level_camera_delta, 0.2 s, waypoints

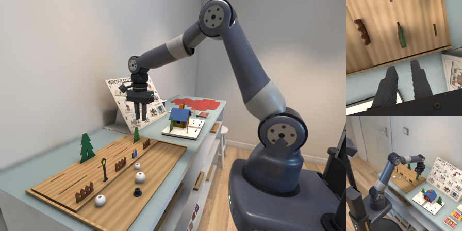R -138 237 712, 0 100 0, -92 0 39, 22. Base. Camera 356, 1 30 95, 100 -3 0

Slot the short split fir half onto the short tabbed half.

R490509487500500500500 B500500500
